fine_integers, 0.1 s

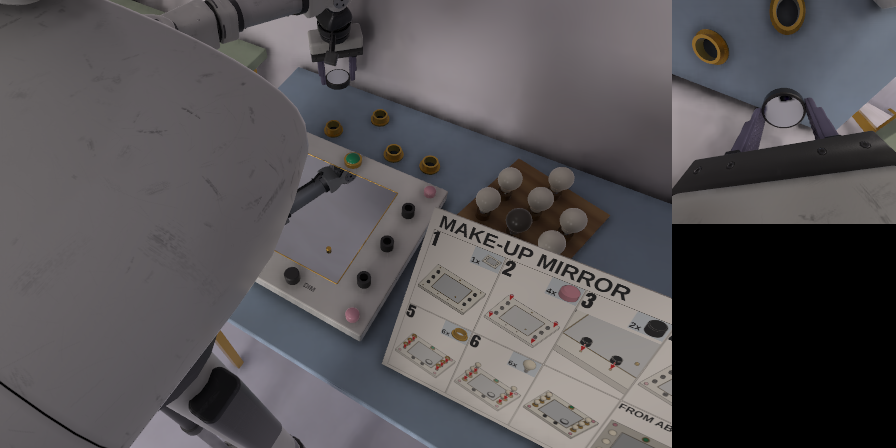R 828 183 73, 9 6 -99, -64 76 -1, 56. Base. Camera 100 -311 787, 44 33 -83, 53 -85 -6
82826,18304,7310,-10426,28488,420,5632,0,0,0

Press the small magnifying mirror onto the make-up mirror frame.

82679,18238,7515,-10419,28458,424,4653,-2759,-1008,0
